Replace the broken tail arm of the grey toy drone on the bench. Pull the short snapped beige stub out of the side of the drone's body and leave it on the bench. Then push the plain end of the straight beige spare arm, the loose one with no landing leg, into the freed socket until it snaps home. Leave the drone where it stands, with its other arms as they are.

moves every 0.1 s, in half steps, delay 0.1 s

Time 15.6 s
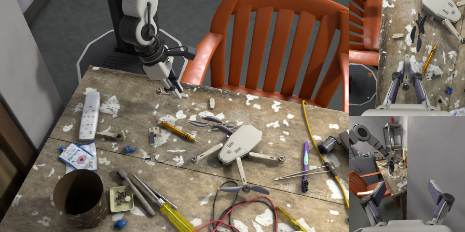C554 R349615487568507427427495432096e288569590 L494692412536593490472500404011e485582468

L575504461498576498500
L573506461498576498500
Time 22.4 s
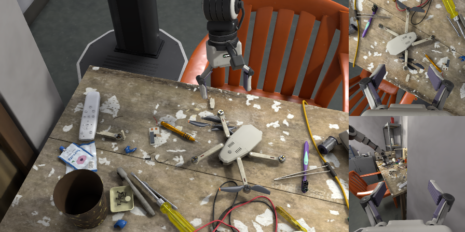C554 R350615487567507427427495432096e289568589 L523677398508593463402500480096e525578480

hold
hold
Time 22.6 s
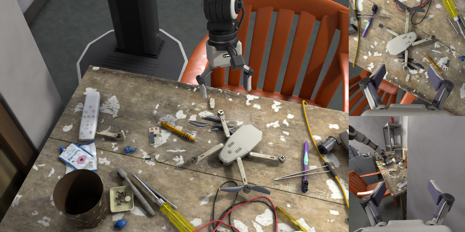C554 R350615487567507427427495432096e289568589 L523677398508593463402500480096e525578480

hold
hold
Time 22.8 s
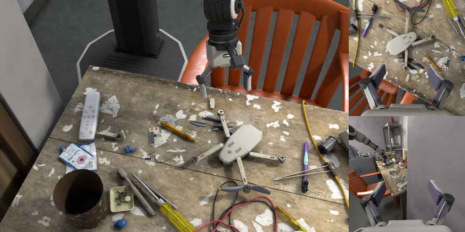C554 R350615487567507427427495432096e289568589 L523677398508593463402500480096e525578480

hold
hold
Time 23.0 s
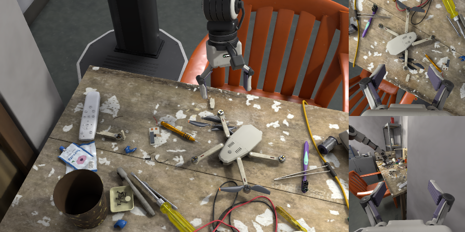C554 R350615487567507427427495432096e289568589 L523677398508593463402500480096e525578480

done
